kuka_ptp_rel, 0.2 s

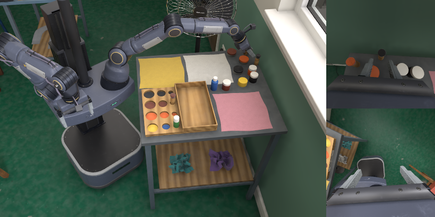R joints -11 7 7 91 -20 88 20, 396 -203 217, 0 0 -100, 0 -100 0, 110. L joints 38 42 -38 46 23 41 -10, 453 814 93, 34 53 -77, 84 -54 0, 42. Torso joints 382. Base. Camera 1276 -413 1238, -52 39 -76, 60 80 -1

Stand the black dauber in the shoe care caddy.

L: PTP_REL {A1 1.20, A2 1.69, A3 0.36, A4 -2.53, A5 0.41, A6 0.66, A7 0.31}
